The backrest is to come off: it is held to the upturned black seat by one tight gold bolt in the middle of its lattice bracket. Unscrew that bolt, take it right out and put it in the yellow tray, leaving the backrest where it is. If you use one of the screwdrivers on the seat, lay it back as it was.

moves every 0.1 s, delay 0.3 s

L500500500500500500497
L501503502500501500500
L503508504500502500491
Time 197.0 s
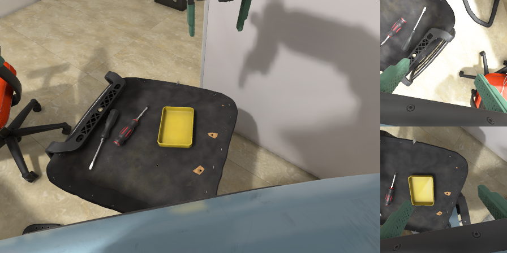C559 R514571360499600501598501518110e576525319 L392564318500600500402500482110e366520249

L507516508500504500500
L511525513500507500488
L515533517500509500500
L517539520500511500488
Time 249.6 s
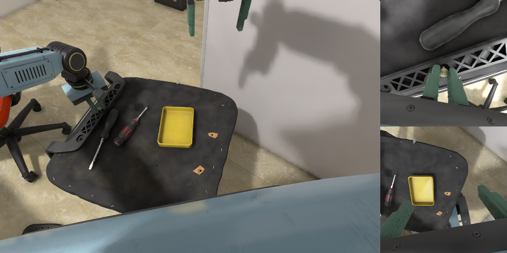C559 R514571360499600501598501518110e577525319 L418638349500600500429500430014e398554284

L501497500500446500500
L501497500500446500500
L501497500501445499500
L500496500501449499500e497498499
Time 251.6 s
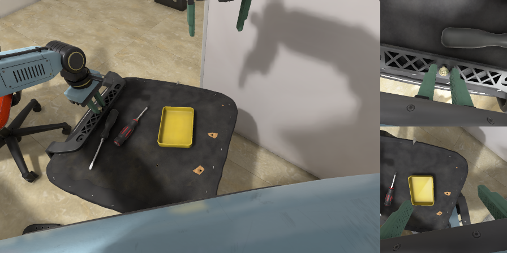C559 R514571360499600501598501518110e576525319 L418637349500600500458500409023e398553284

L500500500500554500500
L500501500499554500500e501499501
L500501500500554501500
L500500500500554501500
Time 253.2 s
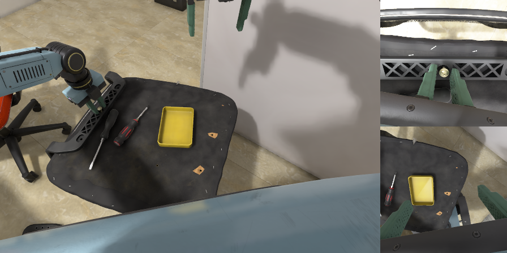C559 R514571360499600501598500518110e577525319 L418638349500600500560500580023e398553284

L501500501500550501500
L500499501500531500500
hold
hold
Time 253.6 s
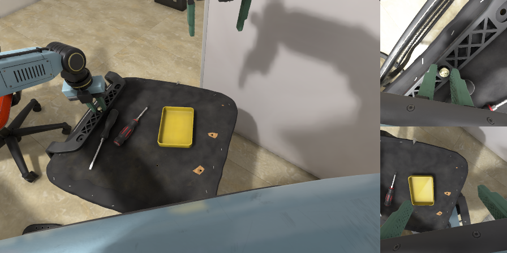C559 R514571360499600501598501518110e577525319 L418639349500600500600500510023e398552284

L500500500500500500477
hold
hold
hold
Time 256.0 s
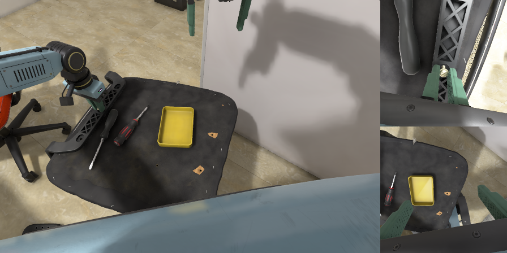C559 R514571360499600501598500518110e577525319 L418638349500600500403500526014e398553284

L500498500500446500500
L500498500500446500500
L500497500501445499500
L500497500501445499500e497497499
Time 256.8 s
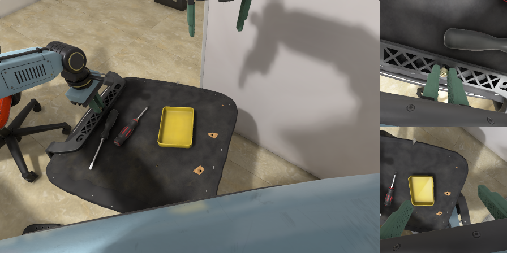C559 R514571360499600501598500518110e577525319 L418638349500600500484500401014e398553284

L500497500501450499500
L500497500501469500500
L500497500500489500500
hold
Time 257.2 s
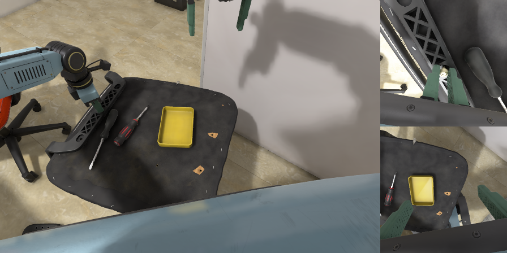C559 R514571360499600501598501518110e577525319 L418638349500600500563500422014e398554283

hold
L500497500500524501510
L500497500500547501509
L500500499500554500500e499497501
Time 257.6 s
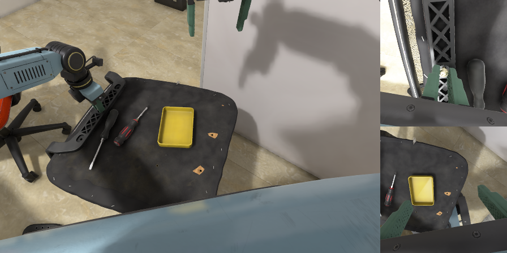C559 R514571360499600501598500518110e577525319 L418638349500600500582500443014e398554283

L500502499499554500500
L500500500499554501500
L501501499500555501500
L500501499500555500500e499499500
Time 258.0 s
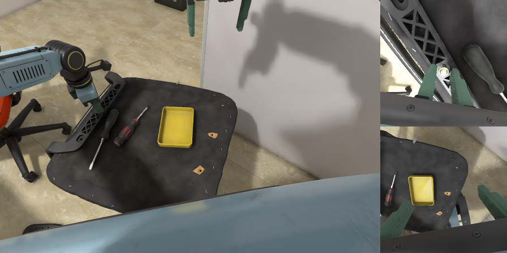C559 R514571360499600501598501518110e577525319 L418637349500600500539500408023e397553283

L500501500499554500500
L500500501500554501500
L500501500500555501500e500498501
L499500500499554500500
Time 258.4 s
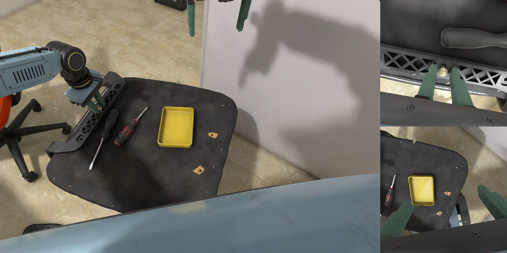C559 R514571360499600501598500518110e577525319 L418637349500600500457500410023e397553283

L500500500499554500500
L501500500500555501500
L500500500500555501500e500497501
L500501500499554501500
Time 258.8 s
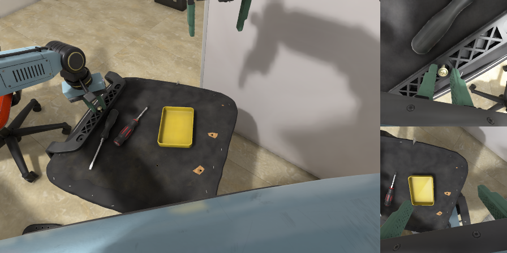C559 R514571360499600501598500518110e577525319 L418637349500600500404500471023e398553284

L500500500499554500500
L500500500500554500500
L499500500500554500500e500498500
L500501500500555501500
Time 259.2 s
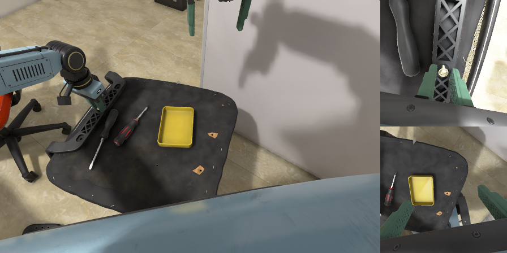C559 R514571360499600501598501518110e576525319 L418637349500600500414500551023e398552284

L500500500500555501500
L500501499499554501500e500499500
L500500500500554500500
L500500501500554500500
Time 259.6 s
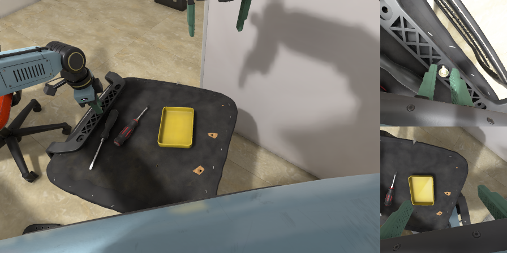C559 R514571360499600501598501518110e576525319 L418638349500600500480500598023e398553284

L499500500500554501500e500498501
L500501500500555501500
L500500500499555500500
L500500500499554500500
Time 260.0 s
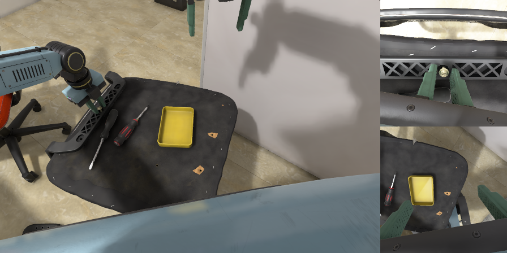C559 R514571360499600501598501518110e576525319 L418638349500600500559500581023e398553284

L500500500500550501500e500497501
L500500500500531501500
L500500500500511500500
L500500500
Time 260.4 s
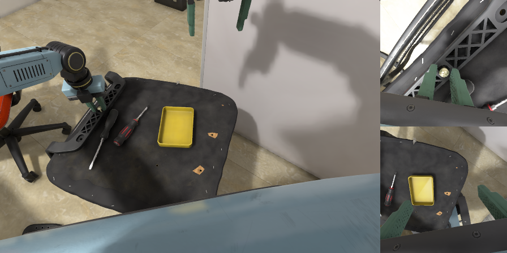C559 R514571360499600501598501518110e577525319 L418638349500600500599500510023e398553284

L500500500500500500477
hold
hold
hold
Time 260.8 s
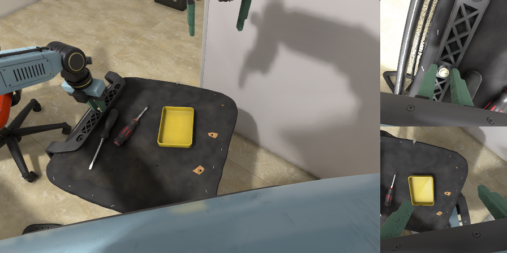C559 R514571360499600501598500518110e577525319 L418638349500600500598500482023e398552284

L500500500500496500500
L500500500500476499500
L500500500500456499500
L500500500501448500500
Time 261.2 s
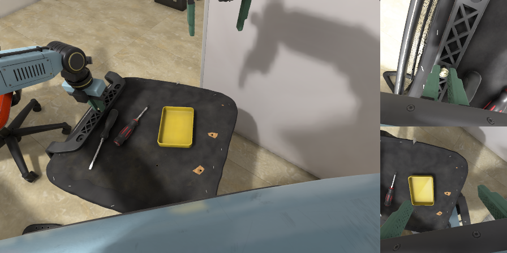C559 R514571360499600501598501518110e576525319 L418638349500600500598500482014e398552284

L500500500501446500500e500498501
L500500500500445499500
L500499500500445499500
L499499500501446499500
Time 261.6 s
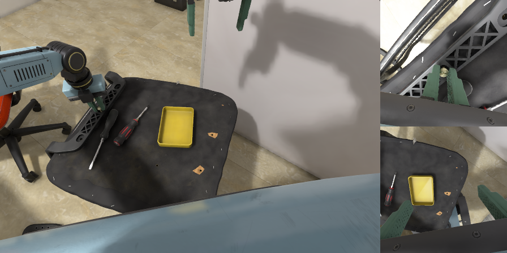C559 R514571360499600501598501518110e576525319 L418638349499600500593500536014e398552284

L499499500501446499500e499498501
L499499500501445500500
L499499500500445500500
L499499500501446499500
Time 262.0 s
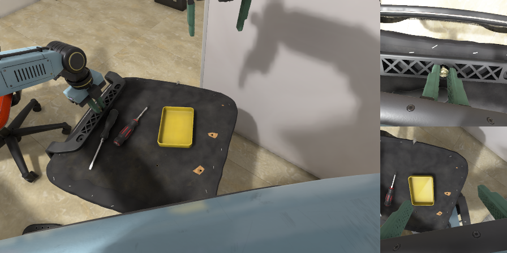C559 R514571360499600501598501518110e576525319 L418638349500600500535500594014e398553284

L499499500501446500500e499499500
L499499499500446500500
L500498499500445500500
L500498499500445500500e499498499
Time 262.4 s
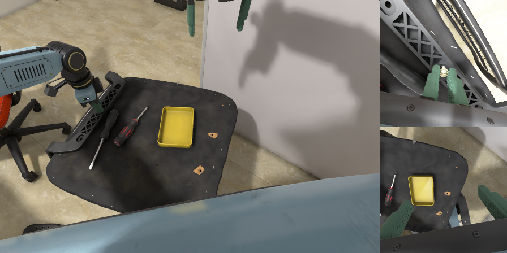C559 R514571360499600501598501518110e577525319 L418638349500600500454500589014e398553284

L500498499501446499500
L500498499501446499500
L500498499500446499500e499499500
L500498499499445500500
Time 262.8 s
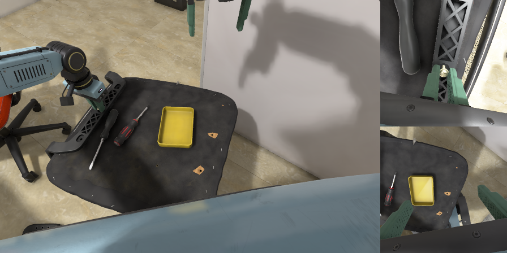C559 R514571360499600501598500518110e577525319 L418638349500600500403500526014e398553284

L500498499500445500500
L500498499501446499500e498497500
L500497499500446499500
L500497499500446499500
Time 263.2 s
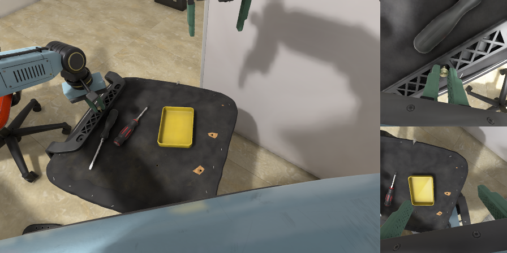C559 R514571360499600501598501518110e576525319 L418638349499600500416500446014e398553284

L500497500501445499500
L500497500501445499500
L500497500500446500500e500498500
L500497500500446500500
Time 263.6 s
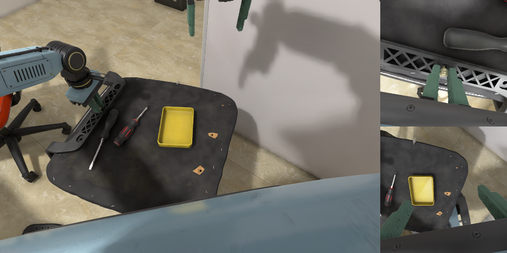C559 R514571360499600501598501518110e577525319 L418638349500600500484500401014e398553284

L500497500501449500500
L500497500501469500500
L500497500500489500500
hold
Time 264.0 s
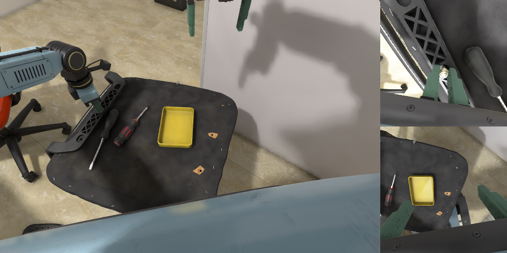C559 R514571360499600501598501518110e576525319 L418638349500600499562500422014e398554284

hold
L500497500500524500510e499494501
L500497500500547500509
L501498500500555500500
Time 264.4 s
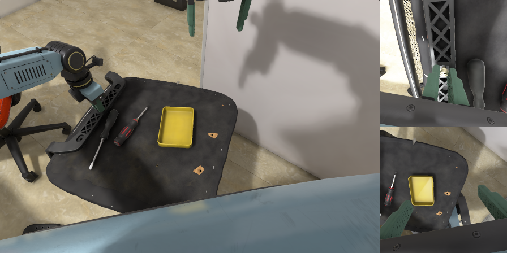C559 R514571360499600501598501518110e577525319 L418638349500600500582500443014e398554283

L500501499500555501500
L500501500500555501500e500498501
L501501500499554500500
L500500500499554500500
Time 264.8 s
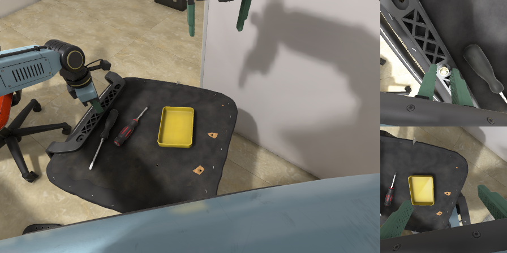C559 R514571360499600501598501518110e576525319 L418637349500600500539500408023e397553284

L500500500500555500500
L500501500500555501500e501498501
L500501500500554501500
L500500500500554501500
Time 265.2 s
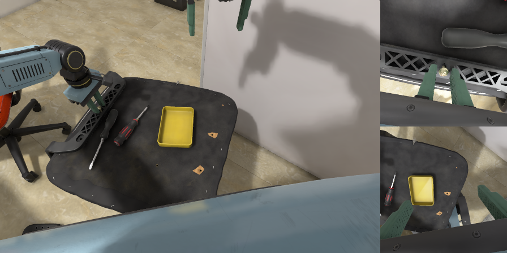C559 R514571360499600501598501518110e576525319 L418637349500600500458500409023e397553284

L500500500499554500500
L500500500499554500500e501497502
L500501500500555501500
L500500500500555501500
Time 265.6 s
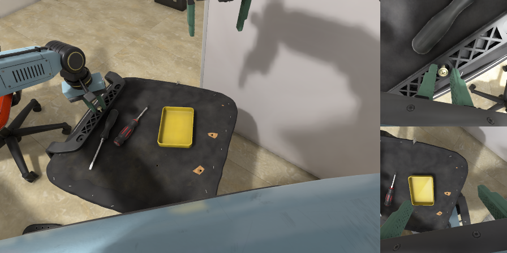C559 R514571360499600501598501518110e576525319 L418637349500600500404500471023e397553284

L500500500499554501500
L500500500499554500500e501498500
L501500500500555500500
L500500500500555501500
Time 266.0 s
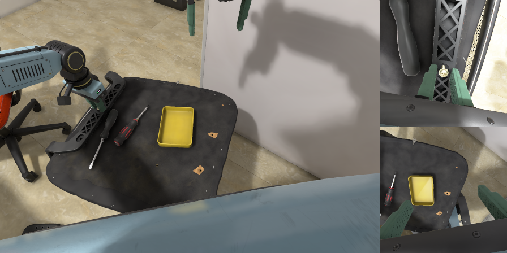C559 R514571360499600501598501518110e576525319 L418637349500600500414500551023e397552284

L499501500500554501500
L500500500500554500500e500498502
L500500500499554500500
L500500500500555501500
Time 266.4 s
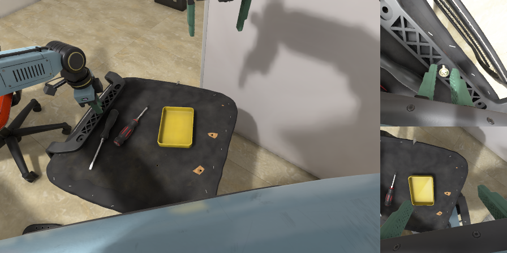C559 R514571360499600501598501518110e576525319 L418638349500600500481500598023e398553284

L500501500500555501500
L499500500500554500500e500498501
L500500500499554500500
L500500501500554501500
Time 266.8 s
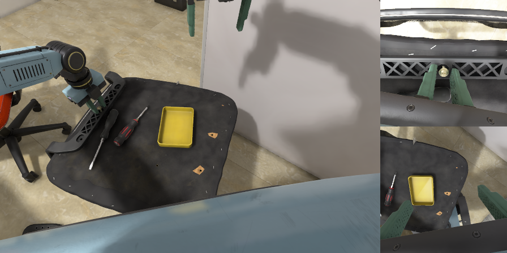C559 R514571360499600501598501518110e576525319 L418638349500600500560500580023e398552284

L501501500500551501500
L500500500500531500500
L499500500500510500500
hold
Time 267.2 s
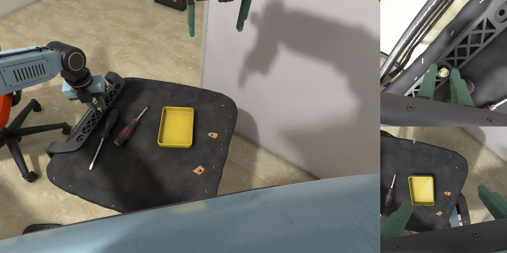C559 R514571360499600501598501518110e576525319 L418638349500600500599500510023e398552284

L500500500500500500477
hold
hold
hold
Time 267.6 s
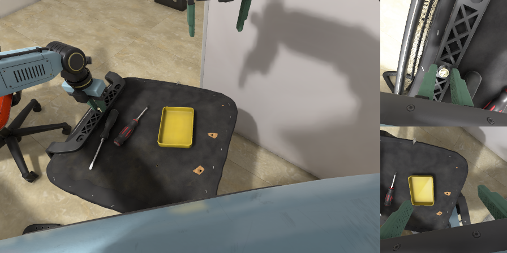C559 R514571360499600501598501518110e577525319 L418638349500600500598500482023e398553284

L500500500500496500500
L500500500500477500500e500497500
L500500500500456500500
L500500500500447499500
